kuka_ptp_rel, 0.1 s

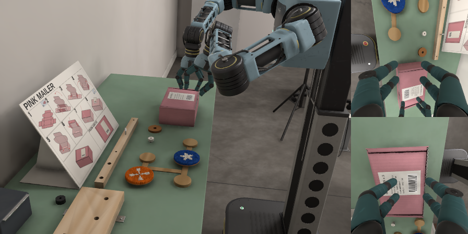R joints 93 34 -114 106 83 -66 -105, 438 -109 884, 4 1 -100, -100 2 -4, 55, tips 18 -32 131, 19 39 132, -19 37 131, -19 -30 131. L joints 59 35 -76 128 47 -104 -96, 399 86 953, 35 6 -94, 94 1 35, 45, tips 19 30 131, 19 -30 131, -19 -30 132, -19 30 131. Torso joints 736. Base. Camera 319 1332 1432, 11 -89 -44, -99 -13 3

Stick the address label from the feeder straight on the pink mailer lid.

R: PTP_REL {A1 1.91, A2 4.40, A3 -0.38, A4 1.97, A5 1.36, A6 0.25, A7 -0.88}
R: GRIP(45.7)
R: SET_index({index_x 0.0, index_y -1.4, index_z -0.2})
L: PTP_REL {A1 0.08, A2 0.01, A3 0.13, A4 0.02, A5 0.17, A6 -0.08, A7 -0.04}
L: GRIP(44.3)
SET_torso({t1 -1.0})
